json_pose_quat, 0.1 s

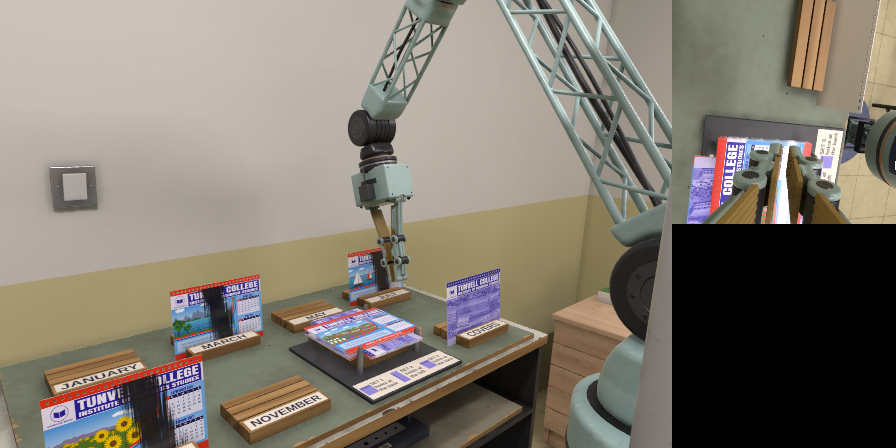R 598 -59 174, -31 1 -95, -95 0 31, 8. Camera -147 731 498, 76 -62 -20, -63 -78 2
{"arm": {"position": [0.598, -0.059, 0.174], "rotation": [0.107, 0.700, -0.697, -0.112], "gripper": 0.008}}

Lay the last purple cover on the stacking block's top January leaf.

{"arm": {"position": [0.569, -0.105, 0.187], "rotation": [0.085, 0.703, -0.701, -0.086], "gripper": 0.009}}
